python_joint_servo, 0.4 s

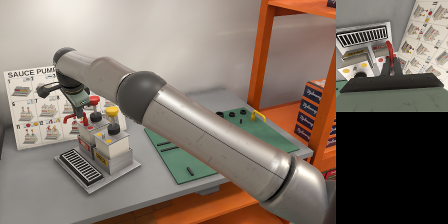R joints -48 63 -48 49 35 60 88, 723 348 989, 39 -3 -92, 88 33 36, 10. Torso joints 518. Camera -176 382 1458, 81 -32 -48, -37 -93 -1
arm.servo_j([-0.846, 1.098, -0.846, 0.851, 0.602, 1.052, 1.529])
arm.gripper.move(0.010)
torso.move(0.518)

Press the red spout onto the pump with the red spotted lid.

arm.servo_j([-0.848, 1.101, -0.852, 0.849, 0.596, 1.058, 1.539])
arm.gripper.move(0.024)
